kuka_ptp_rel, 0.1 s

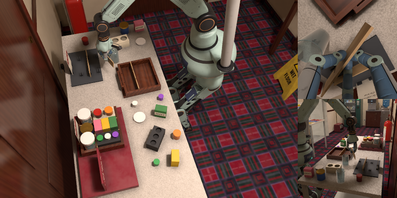R joints 2 28 98 0 42 -26, 504 -18 102, 4 -1 -100, 91 41 3, 0, tips 0 -10 147, 6 4 145, -5 4 145. Torso joints 255. Base. Camera 503 1058 1260, -12 -54 -83, -97 23 0

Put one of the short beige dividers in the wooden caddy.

PTP_REL {A1 -1.16, A2 -2.73, A3 5.05, A4 -0.63, A5 -3.12, A6 -5.45}
GRIP(6.1)
